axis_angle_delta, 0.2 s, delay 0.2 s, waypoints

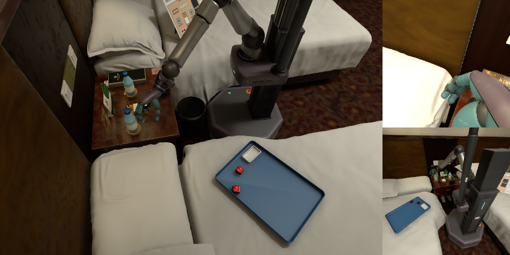R 606 397 731, 3 50 -86, 97 20 16, 50, tips 15 14 125, 23 79 125, 6 79 125, -10 40 66, -22 39 59. Base. Camera 476 1062 1546, -5 -59 -80, -100 10 -1

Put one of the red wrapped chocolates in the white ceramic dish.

position: -4.7 3.8 -1.5; rotation: -0.25 -0.08 0.96 19.0; gripper: 4.9; thumb: 0.0 0.0 0.0; index: 0.0 0.0 0.0; middle: 0.0 0.0 0.0; ring: 0.0 0.1 -0.1; little: 0.0 0.0 0.0
base: 0.0 0.0 0.0
